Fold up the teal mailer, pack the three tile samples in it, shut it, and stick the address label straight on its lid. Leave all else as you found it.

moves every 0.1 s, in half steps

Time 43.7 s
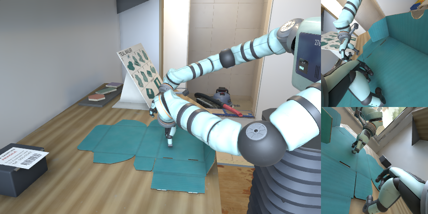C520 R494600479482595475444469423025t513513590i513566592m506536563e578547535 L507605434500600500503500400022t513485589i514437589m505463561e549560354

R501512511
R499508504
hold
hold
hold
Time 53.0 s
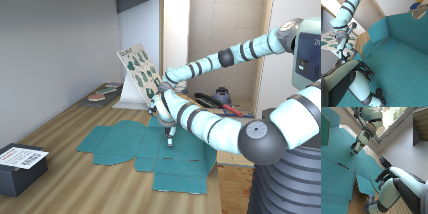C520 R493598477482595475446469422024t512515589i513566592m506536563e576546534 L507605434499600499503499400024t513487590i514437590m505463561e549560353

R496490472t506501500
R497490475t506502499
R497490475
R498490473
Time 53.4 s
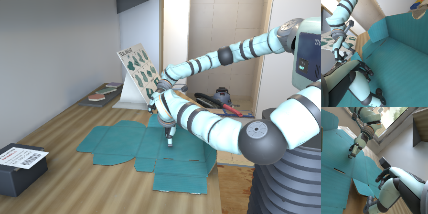C520 R493595475483595475446470421026t512513590i513566592m506536563e575544534 L507605434499600499503499400024t513487590i514437590m505463561e549560354

R498492473t507503499
R498492470
R496490466
R495488461
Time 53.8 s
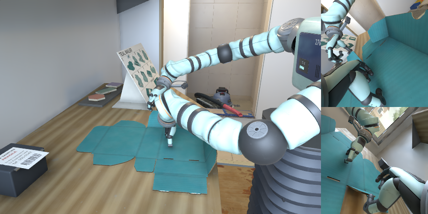C520 R492590471483595475446470422022t514516589i513566592m506536563e573541533 L507605434499600499503499400024t513487590i514437590m505463561e549560354

R496490456499500502500t505499501
R497496455t504497502e481490488
R497502455t503496502
R496506456t502494502
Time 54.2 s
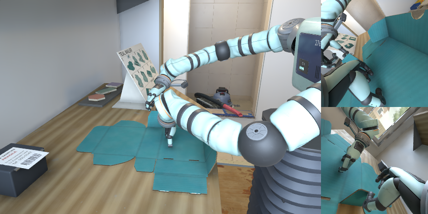C520 R491587462483595475446470421020t517518589i513566592m506536563e569538531 L507605434500600500503500400024t513486590i514436590m505463561e549560354

R495512458t500493502
R495512461t499496501
R494516465t498498501
R496520466t498499500
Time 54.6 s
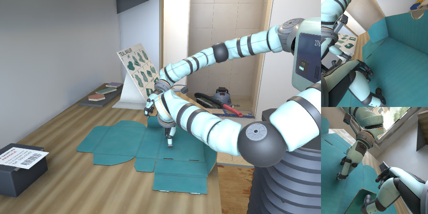C520 R490590454482595475446469422027t517511591i513566592m506536563e566540525 L507605434500600500503500400024t513486590i514436590m505463561e549560354

R496520472t498500500
R497520478
R497522480t500501500 L503520502
R496524482
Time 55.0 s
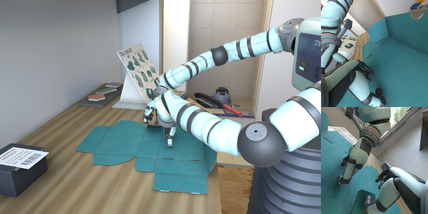C520 R490595448482595475446469422027t514511591i513566592m506536563e564542521 L507605434500600500503500400024t513486590i514436590m505463561e549560354

R497526485t500502499
R499526489
R499516494
hold
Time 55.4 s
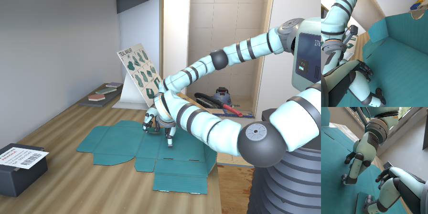C520 R489600444482595475446469422025t514513590i513566592m506536563e563546518 L507605434500600500503500400024t513486590i514436590m505463561e549560354

hold
Rt501500500
hold
R501494506
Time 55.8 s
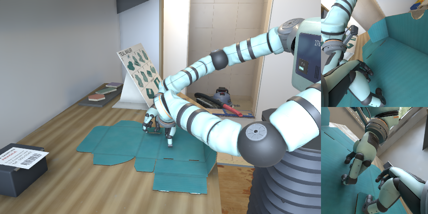C520 R489600444482595475446469422025t515513590i513566592m506536563e563546518 L507605434500600500503500400024t513486590i514436590m505463561e549560354

R502466524t502500500
R506436545e510456543
R514434561t500500501e520456553
R520446569498496499500t498500501e531472554
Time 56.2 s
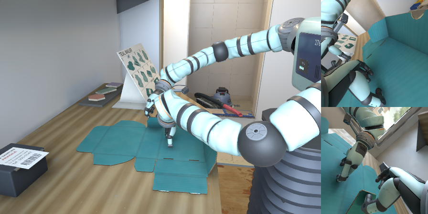C520 R491588455482595475446469422025t516513591i513566592m506536563e566538526 L507605434500600500503500400024t513486590i514436590m505463561e549560354

R527464576498494499500t497500500
R535480582500494500500
R545498583500492497500
R553512579500492497500
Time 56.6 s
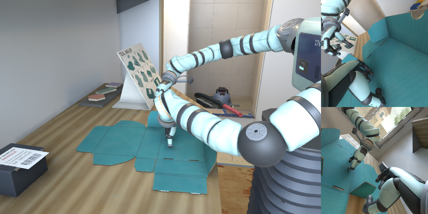C520 R500585472483595474450469419025t514513590i513566592m506536563e576537538 L507605434500600500503500400024t513486590i514436590m505463561e549560354

R557522574498492499500
R560528574498492499500
R560532569500492500500
R559534561500492500500e558506527
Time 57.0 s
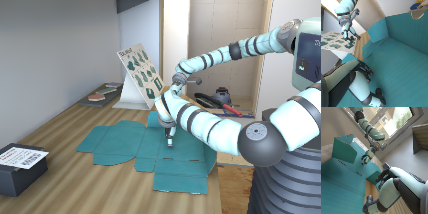C520 R513591487484595473455469416025t513513590i513566592m506536563e591540547 L507605434500600500503500400024t513486590i514436590m505463561e549560354

R553538549500494497500
R544542534500496497500
R530540520
R517534511500498500500
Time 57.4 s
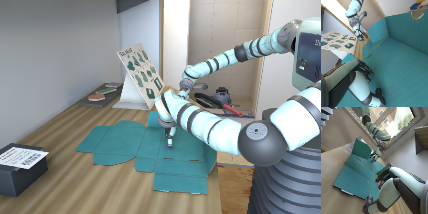C520 R522600494486595472457469415025t513513590i513566592m506536563e600543550 L507605434500600499503499400024t513486590i514436590m505463561e549560354

R509520505
R502506501
hold
hold
R498508499
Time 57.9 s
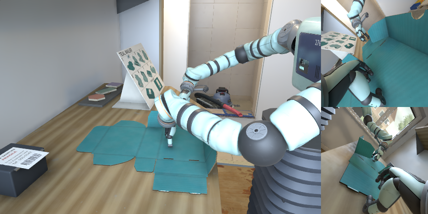C520 R522602494486595472457469415025t513513590i513566592m506536563e601544550 L507605434500600499503499400024t513486590i514436590m505463561e549560354

R499516494
R499512492
R499506489
R498506486
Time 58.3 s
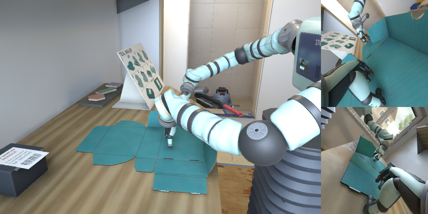C520 R522603493486595473457469415025t512513590i513566592m506536563e600545549 L507605434499600499503499400024t513486590i514436590m505463561e549560354

R497506488
Rt502501500
R497508490t503501500
Rt504502500
Rt503502500
Rt503503500
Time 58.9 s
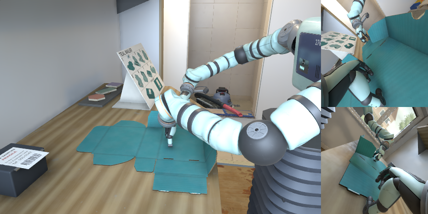C520 R522603492486595473457470415027t512511591i513566592m506536563e599545549 L507605434499600499503499400024t512487590i514437590m505463561e549560354

R497504490t503503500
R499502489
R497500490
Rt504505499
R499500492
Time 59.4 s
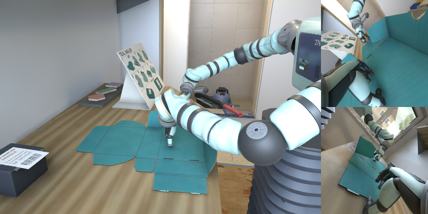C520 R522603492486595473457469415027t513511591i513566592m506536563e599545549 L507605434499600499503499400024t512487590i514437590m505463561e549560354

R500500490t504506499
R499498489
Rt505506498
R499498489t505507498
R500496490
Rt505508497
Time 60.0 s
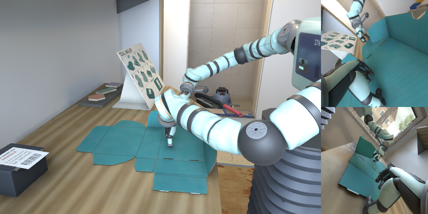C520 R522602492486595473457469415027t513511591i513566592m506536563e600545549 L507605434499600499503499400024t513487590i514437590m505463561e549560354

R499496489
hold
R498496486t505507497
R498494486t505507496
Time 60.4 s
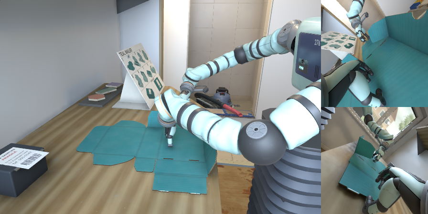C520 R522602492486595473457469415026t514512591i513566592m506536563e600545549 L507605434499600499503499400024t512487590i514437590m505463561e549560353

R498492486
Rt505507496
R498494483
R499492482
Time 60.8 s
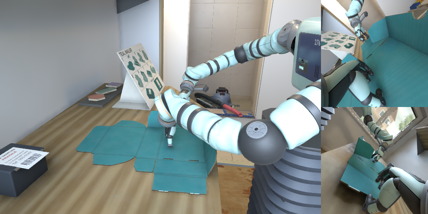C520 R522601492486595473458469415024t515514590i513566592m506536563e600544549 L507605434499600499503499400025t512487590i514437590m505463561e549560353

R499492482
R498492483
R495492484t503504498
Rt503503499
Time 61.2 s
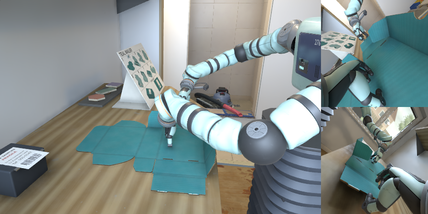C520 R522599492486595473457469415023t517515589i513566592m506536563e599543550 L507605434499600499503499400024t512487590i514437590m505463561e549560353

hold
Rt502502499
hold
R499502484
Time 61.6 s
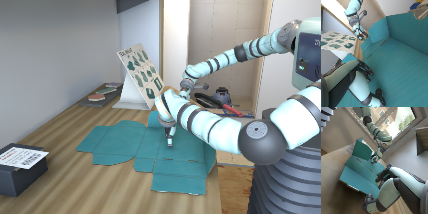C520 R522599492486595473457469415024t516514590i513566592m506536563e599542550 L507605434499600499503499400024t512487590i514437590m505463561e549560353

R500496480t502502499
R503492477498504499500t502502499
R501490476
R498488476t504503499
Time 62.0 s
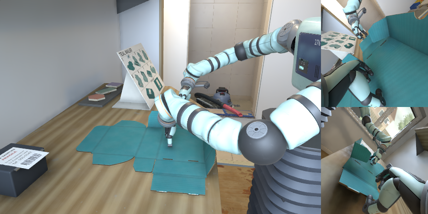C520 R522596490486595473456470415025t514513590i513566592m506536563e599541550 L507605434499600499503499400024t512487590i514437590m505463561e549560353

R498488476
R497488475t505503499
R497490475
R498490473
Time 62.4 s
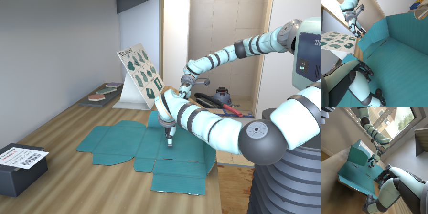C520 R522592487486595473456470415023t516515589i513566592m506536563e598538551 L507605434499600499503499400024t512487590i514437590m505463561e549560354

R496486466e488488499
R494476468t497498501
R495482474t495497502
R496496479 Li500500501
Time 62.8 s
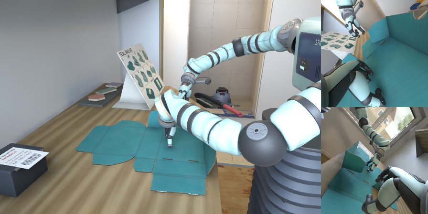C520 R521589480486595473456469416025t515514590i513566592m506536563e595536550 L507605434499600500503500400024t512486590i514436590m505463561e549560354

R497510485 Lt501499500m500500499
R497514488t499500500
R499510492
Lt501500500
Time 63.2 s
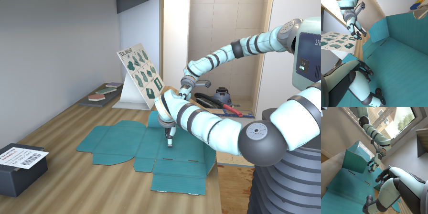C520 R521592477486595472456469416025t513513591i513566592m506536563e593538549 L507605434500600500503500400024t512486590i514436590m505463560e549560354

Li500499502
hold
R499498502
Lm500500501
R499498502 Lt501500501
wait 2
R499476504 Li499498501
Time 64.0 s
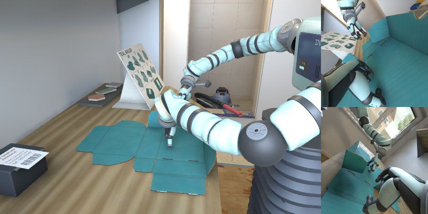C520 R521591478486595472456469416025t513513591i513566592m506536563e594538549 L507605434500600500503500400024t512486590i514436590m505463561e549560354

R500456510
R503458525
R507470543500500500500
R510490559
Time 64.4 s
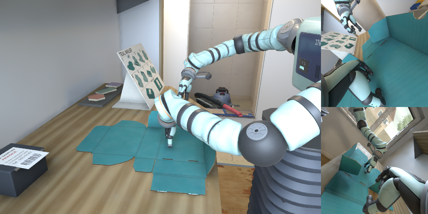C520 R522584482486595473456469416025t513513591i513566592m506536563e597533552 L507605434500600500503500400023t512486590i514436590m505463561e549560354

R510510563
R506532548
R504550528e507524498
R500558513
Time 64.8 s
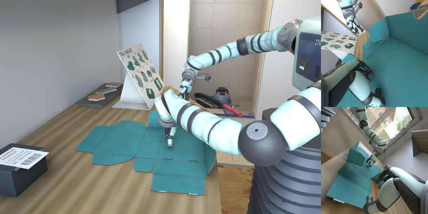C520 R524590493486595472456469416025t513513591i513566592m506536563e602536553 L507605434500600500503500400023t512486590i514436590m505463561e549560354

R499558504
R500550500
R500538500
R499520502
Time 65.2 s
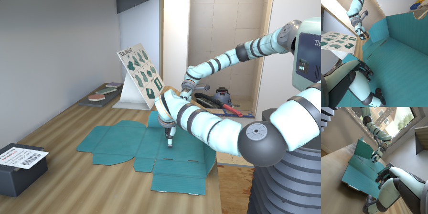C520 R524601494486595472456469416025t513513591i513566592m506536563e602543550 L507605434500600499503500400023t512486590i514436590m505463561e549560354

hold
hold
R497508498
R495518494
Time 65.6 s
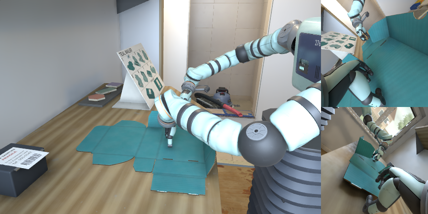C520 R523602494486595473456469416025t513513591i513566592m506536563e601544550 L507605434500600500503500400023t512486590i514436590m505463561e549560354

R496512489
R499506489
R497506488
R498506486
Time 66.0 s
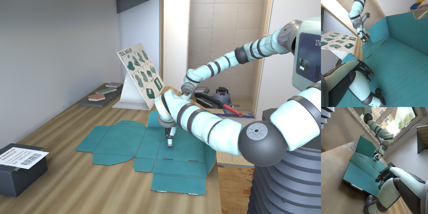C520 R523603492486595473456469416025t512514590i513566592m506536563e600545549 L507605434499600500503500400023t512486590i514436590m505463561e549560354

Rt501499501
hold
hold
R499506494t502499501
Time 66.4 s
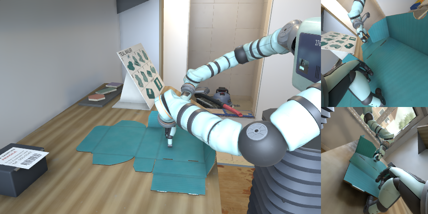C520 R523603491486595473456470415025t512513590i513566592m506536563e600545549 L507605434499600500503500400023t512486590i514436590m505463561e549560354

R498504493
R498502493t503499501
R498500496
R500498497t503499501
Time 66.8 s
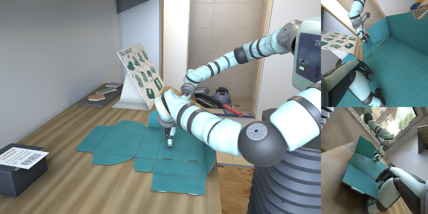C520 R522603489486595473456470416025t513513591i513566592m506536563e599545549 L507605434500600500503500400023t512486590i514436590m505463561e549560354

hold
R500498500
Rt501499500
R499496502
Rt500500499
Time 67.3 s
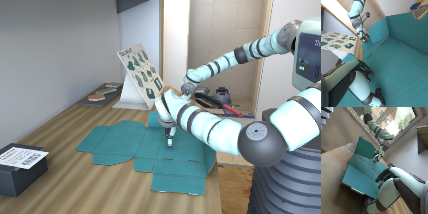C520 R522603489486595473456469416026t515512591i513566592m506536563e599545549 L507605434500600500503500400023t512486590i514436590m505463561e549560354

R500496500t499501500
Rt498501500
R499496502
hold
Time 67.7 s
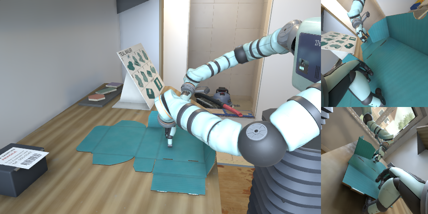C520 R523602489486595473456469416026t513513591i513566592m506536563e599545549 L507605434500600500503500400023t512486590i514436590m505463561e549560354

R500496500
R498496499
R498496499
R500494500
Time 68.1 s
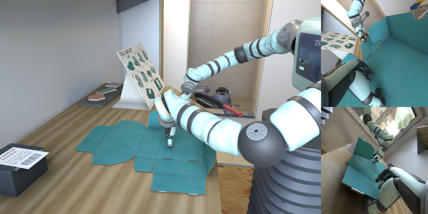C520 R522602489486595473456469416026t513513591i513566592m506536563e599544549 L507605434500600500503500400023t512486590i514436590m505463561e549560354

R500494500t500501499
R498494499
R498492499
R500492500t501500500
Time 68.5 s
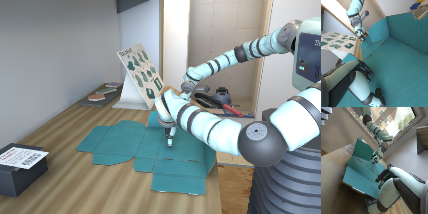C520 R523600489486595473456469416025t513513590i513566592m506536563e599543549 L507605434500600500503500400023t512486590i514436590m505463561e549560354

R500492500t501500500
R498492499t500500499
R498494499t500500499
Rt501500500
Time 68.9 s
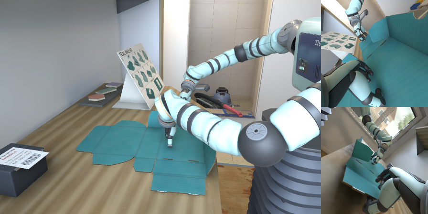C520 R522599488486595473456469416025t514513590i513566592m506536563e599543550 L507605434500600500503500400023t512486590i514436590m505463561e549560354

hold
hold
R498492499
R498486496t499500500e495486504
R498484496
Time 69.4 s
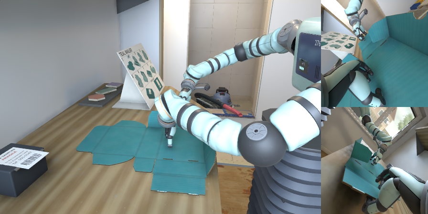C520 R522598488486595473456469416025t515513590i513566592m506536563e599541550 L507605434500600500503500400023t512486590i514436590m505463561e549560354

R498484496
R498484493
R497484490
R497482490
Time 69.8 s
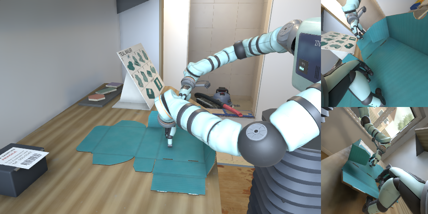C520 R522594486486595473456469416025t514513590i513566592m506536563e598539550 L507605434500600499503500400023t512486590i514436590m505463561e549560354

R497482488
R496476479
R495472471
R497484475
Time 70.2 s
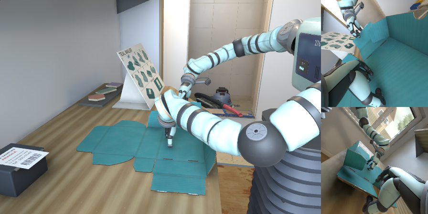C520 R521589482486595473456469416025t514513590i513566592m506536563e596536550 L507605434500600499503499400024t512486590i514436590m505463561e549560354

R496500482
R497508485
R498514486
R499510492t501500500
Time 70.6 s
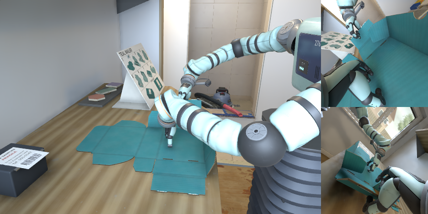C520 R521590479486595473456469416025t513513590i513566592m506536563e594537549 L507605434500600499503499400024t512486590i514436590m505463561e549560354

R498504496
Rt502500500
hold
R501502498t500499500i500497500
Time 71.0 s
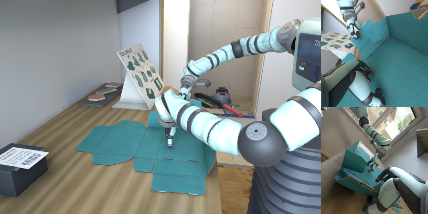C520 R521591478486595472456469416026t514512590i513566592m506536563e593538549 L507605434500600499503499400024t512486590i514436590m505463561e549560354

R507506498501498498500i500495500
R515510497504496498500t499500500
R511508499504496498500i501495500
R505504504504496498500t500499500i501495500
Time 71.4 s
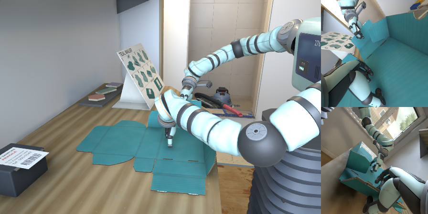C520 R523593478487596474458471414024t512512590i514560592m506536563e594538549 L507605434500600499503499400024t512486590i514436590m505463561e549560353

R501502506504496498500t501499500i501495500
R501500506504496498500i500495500
R501498506504496498500i500495500
R501498506506496499500i501495500
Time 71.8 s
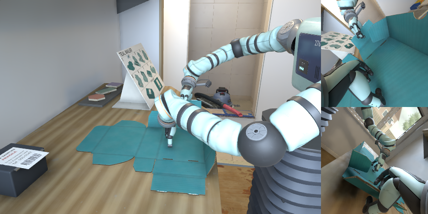C520 R523593479489596476460474412022t513511590i514555592m506536563e593537549 L507605434500600499503499400023t512486590i514436590m505463561e549560354

R500500507506496499500i501495500
R500500507505496496500i501495500
R501498506505496496500i500495500
R501498506504496498500i500495500
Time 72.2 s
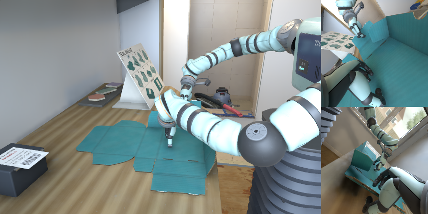C520 R524593480492598480463478410018t513511590i516548592m506536563e592536549 L507605434500600499503499400023t512486590i514436590m505463561e549560354

R500498507504496498500i500495500
R499496504504494498500t500501500i500499500
R498490499504494498500t500505499i501497497m500500499
R496482495504496498500t500512498i502492494m500500497
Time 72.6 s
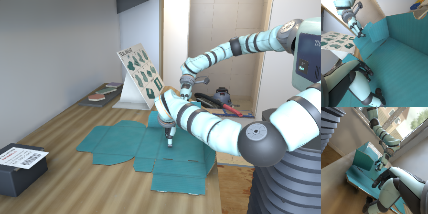C520 R524592481493598482466481408015t513513590i516544591m506536563e591535549 L507605434500600499503499400023t512486590i514436590m505463561e549560354

R497472490507494498500t501517496i503488490e482472497
R497462485510490497500t501515497i502490493m500500497
R495458474516486495500t501514496i502489495m500500497
R494460462523482493500t502515494i502489496
